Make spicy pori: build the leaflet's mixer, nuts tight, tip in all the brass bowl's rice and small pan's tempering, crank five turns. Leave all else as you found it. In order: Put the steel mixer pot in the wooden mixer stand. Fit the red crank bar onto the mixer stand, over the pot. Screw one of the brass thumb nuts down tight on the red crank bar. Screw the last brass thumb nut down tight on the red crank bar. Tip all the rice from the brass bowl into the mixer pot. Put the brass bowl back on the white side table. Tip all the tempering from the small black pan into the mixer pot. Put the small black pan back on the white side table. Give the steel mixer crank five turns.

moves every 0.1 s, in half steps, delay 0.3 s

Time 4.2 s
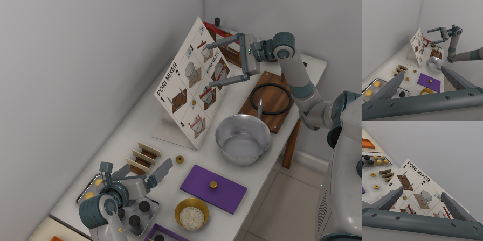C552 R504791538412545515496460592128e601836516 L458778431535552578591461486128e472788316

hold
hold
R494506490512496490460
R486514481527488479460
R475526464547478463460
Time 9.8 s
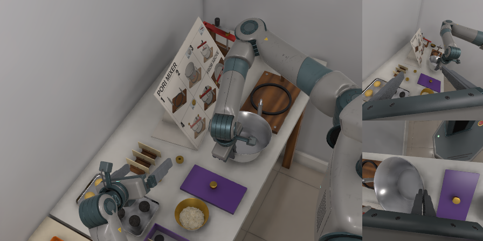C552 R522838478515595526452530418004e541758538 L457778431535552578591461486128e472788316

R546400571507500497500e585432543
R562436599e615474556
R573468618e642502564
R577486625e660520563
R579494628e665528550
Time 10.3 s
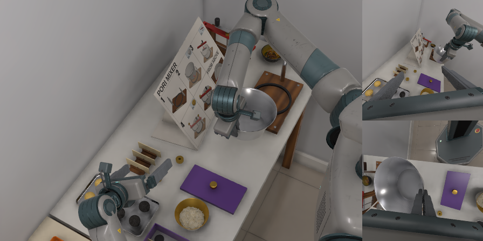C552 R525811483516595527452531418004e548738542 L457778430535552578591461486128e472788316

R579496628e668536538
R579496628507500495500e666534528
R579502626
R575522619
R567550605507502497500
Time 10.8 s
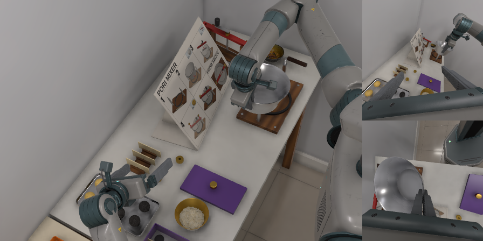C552 R539808508516595527453531418004e583741555 L457778431535552578591461486128e472788316

R549584576507502495500
R530606543
R513602517
R505582505
R502548500
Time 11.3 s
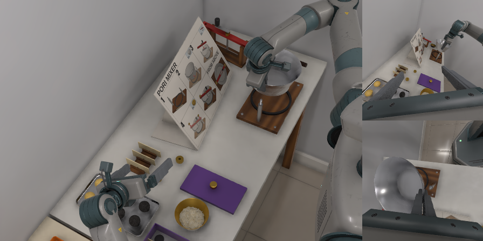C552 R553815531516595528453533418004e614750556 L458778431535552578591461486128e472788316

R502522498
hold
hold
R500494498505500497500
hold
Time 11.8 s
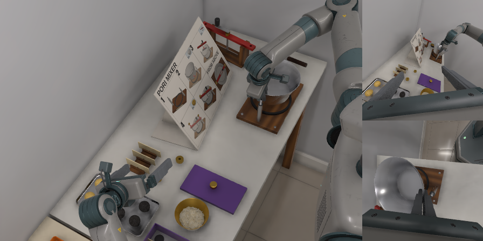C552 R554831533518594529453534419004e615753556 L457778431535552578591461486128e472788316

R502494498507500497500
hold
hold
hold
R502506498505500497500
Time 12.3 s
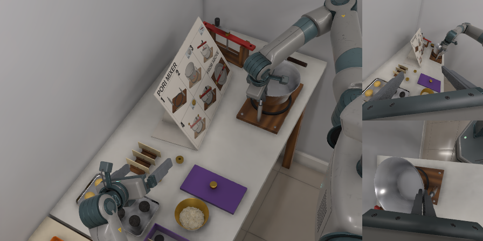C552 R554832533518594530453535419004e614753556 L457778431535552578591461486128e472788316

R502520500505500495500
R502538500
R502546500
R502558500
R504566501
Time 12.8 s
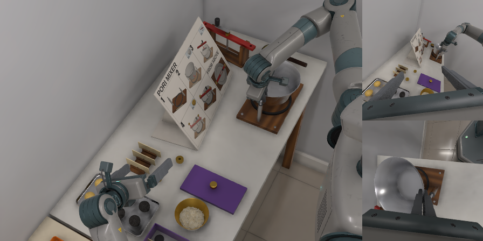C552 R554833534518593531453536419004e613753556 L457778431535552578591461486128e472788316

R506570501
R497500505503500497500 B500500500
hold
hold
hold
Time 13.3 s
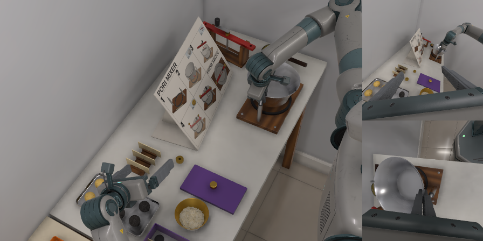C552 R554834533515595528452531418004e615753556 L458777430535552578591461485128e472788317

hold
R499492504507510497500
R494488507507518497500
R489488512507528497500
R485492513505534495500
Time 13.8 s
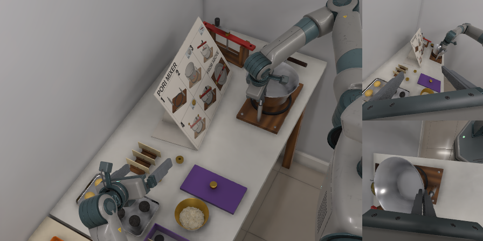C552 R553834534516595528453532418004e615754556 L457778430535552578591461486128e472788317

R484496515507538495500
R484500517507538495500
R486502517507534495500
R488502516507530495500
R494500511505520495500
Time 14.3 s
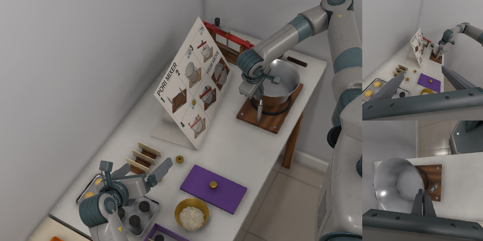C552 R551833536523594526439534429004e610753557 L457778431535552578591461486128e472788317

hold
hold
hold
hold
R503510495501500496500e489498502
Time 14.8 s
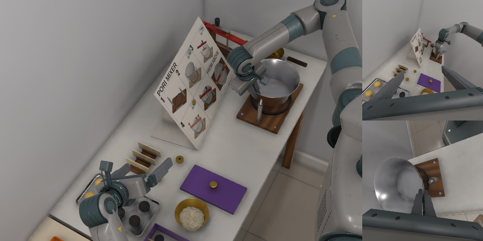C552 R548835540529593523427537443004e606753557 L457778431535552578591461486128e472788317

R504528493e485502503
R503538495e481504502
R503538497e481506502 L503500497
R501530496e483506502
R500522498e483506502
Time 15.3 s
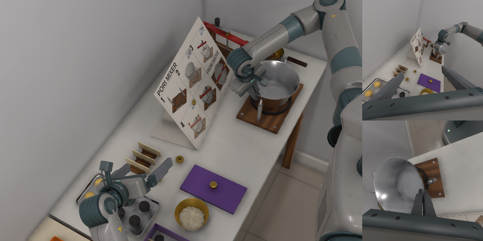C552 R549838539529593522427536442004e605753557 L458778431535552578591461485128e472787317

R503512497e487504503
R502508498498502498526e489498502
hold
R502500498500500500500
hold
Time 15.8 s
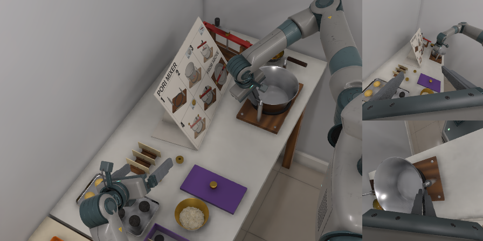C552 R549844539529593522427536442006e603755557 L458778431535552578591461486128e472787316

hold
hold
R495480493
R488460489
R478428487
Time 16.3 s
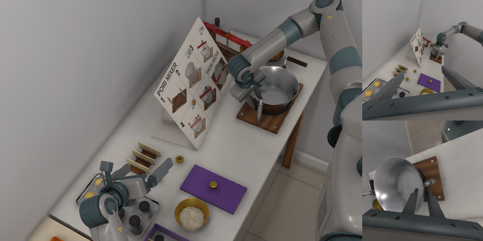C552 R549844539529593522427536442030e603754557 L458778431535552578591461485128e472787317

R471408492498498502526
R466406523495496505500
R466418564490494506500
R471436598490492508500
R473448617490492510500
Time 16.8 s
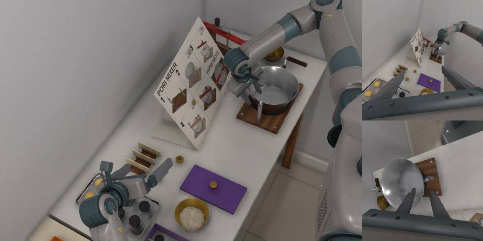C552 R545833538529593521427535442056e602753557 L458778431535552578591461485128e472788317

R475458624489490512500
R475462626489490512500
R476464628491490512500
R476466628491490512500
R476466628493490513500
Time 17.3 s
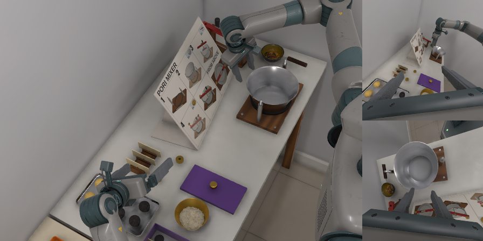C552 R539822558522597514428526435056e608750557 L458778431535552578591461485128e472788317

R476468628493490513500
R478468628494490511500e457486501
R478468628494490511500e442484502
R476470630493490513500e430482501
R476474628493490513500e416486498
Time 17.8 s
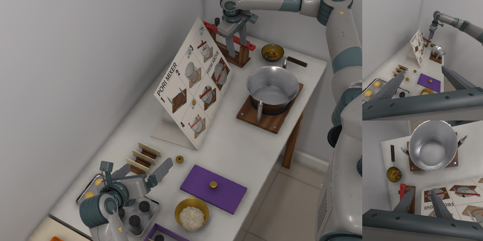C552 R533815584513599508431515429056e608750557 L458778431535552578591461486128e472788316

R479482616496492511500e411488495
R482490602496492509500e400490491
R485500587498494508500
R488512565498494508500
R493522541
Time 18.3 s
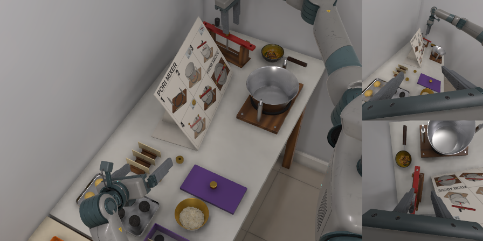C552 R528811610504600501435504424056e595747557 L458778431535552578591461486128e472788316

R497518522
R500510508
hold
hold
hold
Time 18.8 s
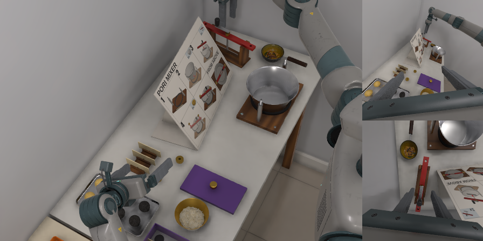C552 R526814621500600499437500422056e580747555 L458778431535552578591461486128e472788316

hold
hold
hold
R501496494
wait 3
R504516499
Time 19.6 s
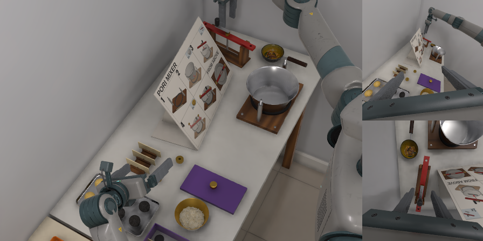C552 R526814621501600500437500422056e580747555 L458778431535552578591461485128e472788316

R506540499502502502500
R506570499
R504590499
R502588498
R502574498500500500500
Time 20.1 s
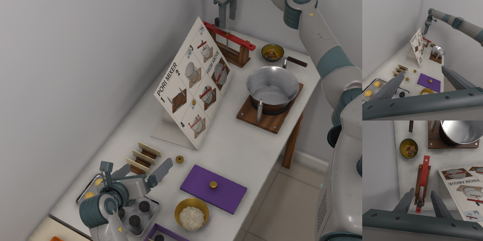C552 R526818621500600500437500422056e580748555 L458778431535552578591461485128e472788316

R501554496
R503540497
R503524497
hold
hold
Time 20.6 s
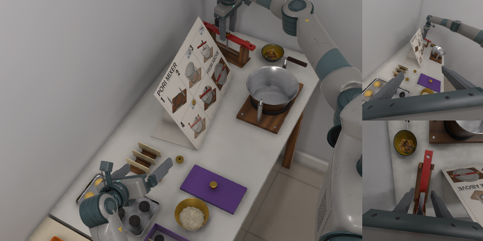C552 R526834622500600500437500423056e579755555 L458778431535552578591461485128e472788316

hold
R501496496500500500460
R501496496500500500460
R501496496500500500460
hold
hold
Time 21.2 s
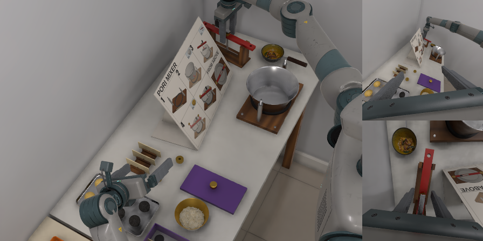C552 R527836622500600500437500423056e579757554 L458778431535552578591461485128e472788316

R503496497500500500464
hold
hold
hold
hold
R501476494
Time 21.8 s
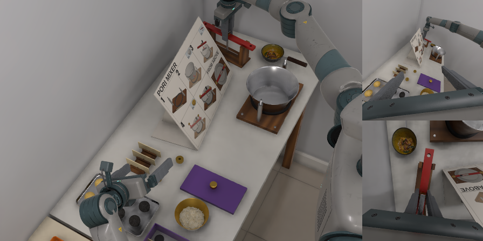C552 R526836622500600500437500423024e578757554 L458778431535552578591461485128e472788316

R501452494
R501414494502502500500
R504386493502506500500e508450502 Le499500506
R507374485500520502500e520446502
R514380472500534502500e538452506
R525404450500544502500e576466508
R538430426500548500500
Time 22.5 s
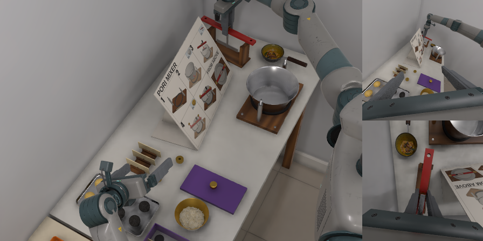C552 R526826622500600500436500423024e581753555 L458778431535552578591461485128e472788316

R549458408500548500500
R553478397500548502500
R554490393498550502500
R554496391498550502500
R554498391498550502500
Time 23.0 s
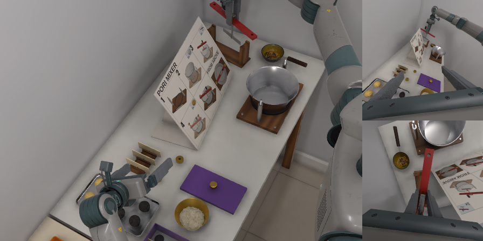C552 R531808612500600501417501444024e598746557 L458778431535552578591461485128e472788316

R556498391498550502500
R556498391498550502500
R556498391498550502500
R556498391498550500500e570520478
R556498391498550500500e566522479
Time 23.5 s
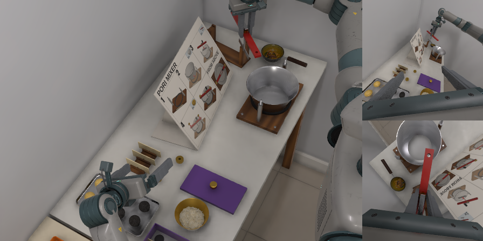C552 R542808591499600502403499476024e621750555 L458778431535552578591461485128e472788316

R554498393498548500500e562524479
R554500393498548502500
R553510395498550502500
R553524399498550502500
R543552417498548500500
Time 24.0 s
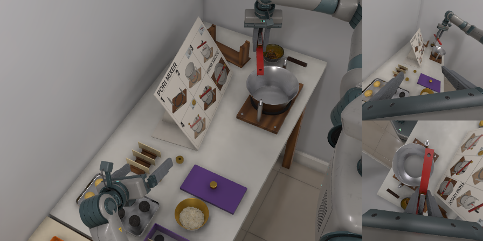C552 R553808570499600502401499511024e636754551 L458778431535552578591461485128e472788317

R532574439498542500500
R518578465498530500500
R510568484e511506494
R504542493
hold
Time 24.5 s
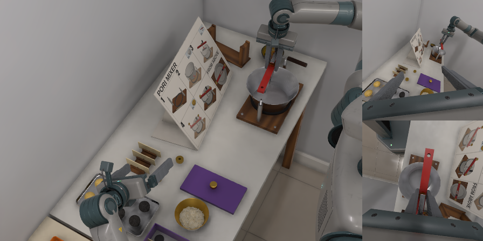C552 R563815552499600502410498543024e648757546 L458778431535552578591461485128e472788317

hold
hold
hold
R502496498
hold
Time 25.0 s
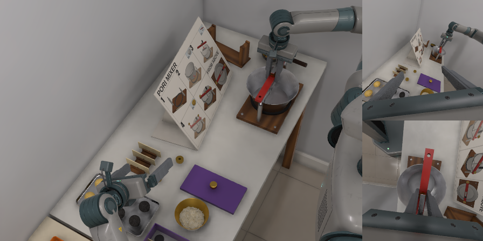C552 R564824551499600502413498550024e649758545 L458778431535552578591461485128e472788317

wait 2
R508498500498500498500
R514502501
R514508501
R510510500
R504512499
R500510498
R500506498
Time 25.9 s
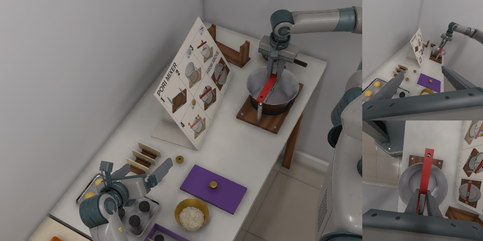C552 R565826551500600501413500550024e650758545 L458778431535552578591461485128e472788317

hold
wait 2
R502504498
R502514498
R502522498
R500524498
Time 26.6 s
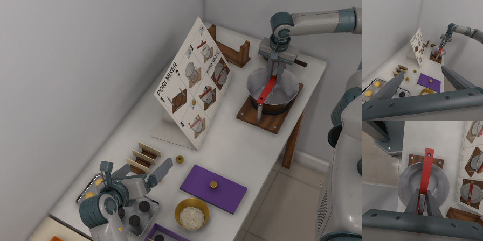C552 R565828551500600501413500550024e650758545 L458778431535552578591461485128e472788317

R501520496
R500512498
R500506498
R502502498500500500522
hold
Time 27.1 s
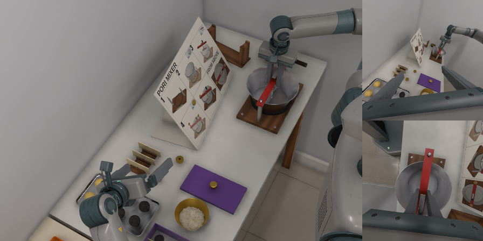C552 R565832551500600501413500550024e650758545 L458778431535552578591461485128e472788317

hold
hold
hold
hold
R501478496
R499456494500498500500e498502502
